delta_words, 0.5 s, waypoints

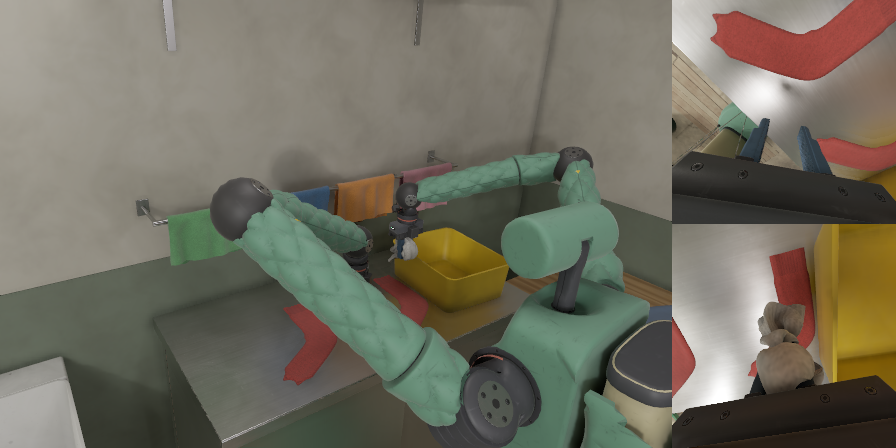R 249 762 1515, 0 100 0, 84 0 55, 19. L 72 787 1217, 1 100 0, 32 0 95, 40. Base. Camera 948, 1 40 92, 100 -3 0

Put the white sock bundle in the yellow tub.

R right 125 up 8 away 135 cw 3 close 9 L down 1 B500500500
